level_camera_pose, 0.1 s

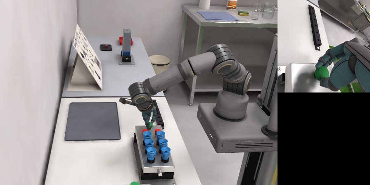R 76 714 1142, -1 100 0, 57 0 82, 13, tips -3 26 101, 20 45 103, 6 57 105. Base. Camera 812, 2 45 89, 100 -5 0
R519679535499600500557500582013t500500500i500500500m500500500 B500500500

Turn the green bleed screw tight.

R520678535500600500561500579000t524530487i498495498m498482492
